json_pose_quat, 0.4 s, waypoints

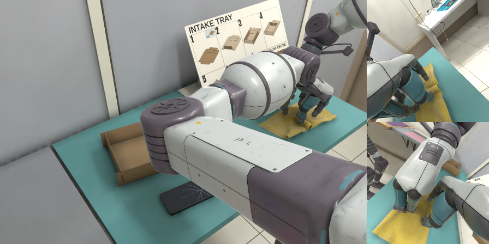R 588 -387 34, -10 0 -99, 14 99 -2, 34, tips 21 20 153, 22 95 155, 8 54 93. L 525 -379 34, 9 -1 -100, 14 99 0, 24, tips 22 -27 153, 22 -89 154, 8 -54 92. Base. Camera 164 459 710, 58 -50 -65, -66 -75 -1
{"right": {"position": [0.588, -0.387, 0.034], "rotation": [0.052, -0.071, -0.996, 0.004], "gripper": 0.034, "thumb": [0.021, 0.020, 0.153], "index": [0.022, 0.095, 0.155], "middle": [0.008, 0.054, 0.093]}, "left": {"position": [0.525, -0.379, 0.034], "rotation": [0.047, 0.070, 0.996, -0.003], "gripper": 0.024, "thumb": [0.022, -0.027, 0.153], "index": [0.022, -0.089, 0.154], "middle": [0.008, -0.054, 0.092]}, "base": [0.000, 0.000, 0.000]}

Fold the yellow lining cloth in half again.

{"right": {"position": [0.588, -0.387, 0.028], "rotation": [0.050, -0.075, -0.996, 0.003], "gripper": 0.033, "thumb": [0.021, 0.021, 0.153], "index": [0.021, 0.095, 0.155], "middle": [0.009, 0.054, 0.093]}, "left": {"position": [0.525, -0.379, 0.027], "gripper": 0.027, "thumb": [0.021, -0.024, 0.154], "index": [0.022, -0.091, 0.155], "middle": [0.008, -0.055, 0.093]}}
